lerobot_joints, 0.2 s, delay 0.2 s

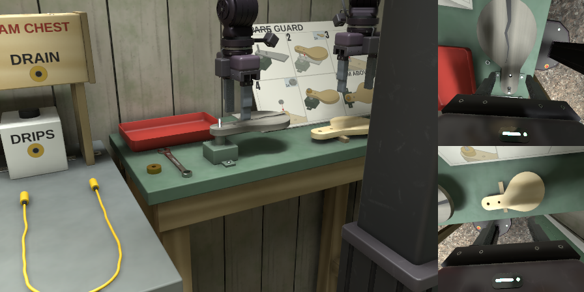R joints 55 69 -88 117 -67 -25 133, 331 -277 137, 0 0 -100, 1 -100 0, 70. L joints 69 16 -106 94 -69 -21 79, 362 17 105, 0 0 -100, -100 -3 0, 64. Torso joints 946. Base. Camera -378 377 330, 86 -37 -35, -40 -92 -2
{"right_j1.pos": 55.1, "right_j2.pos": 68.7, "right_j3.pos": -88.1, "right_j4.pos": 117.3, "right_j5.pos": -66.8, "right_j6.pos": -24.9, "right_j7.pos": 132.8, "right_grip.pos": 64, "left_j1.pos": 69.3, "left_j2.pos": 16.0, "left_j3.pos": -106.5, "left_j4.pos": 93.9, "left_j5.pos": -68.9, "left_j6.pos": -21.3, "left_j7.pos": 78.8, "left_grip.pos": 58, "t1.pos": 946.4, "forward.pos": 0.0, "left.pos": 0.0, "turn_left.pos": 0.0}

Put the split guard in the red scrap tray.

{"right_j1.pos": 55.1, "right_j2.pos": 68.7, "right_j3.pos": -88.1, "right_j4.pos": 117.2, "right_j5.pos": -66.7, "right_j6.pos": -24.8, "right_j7.pos": 132.7, "right_grip.pos": 64, "left_j1.pos": 66.4, "left_j2.pos": 14.7, "left_j3.pos": -108.2, "left_j4.pos": 89.1, "left_j5.pos": -64.8, "left_j6.pos": -22.3, "left_j7.pos": 74.5, "left_grip.pos": 22, "t1.pos": 946.4, "forward.pos": 0.0, "left.pos": 0.0, "turn_left.pos": 0.0}
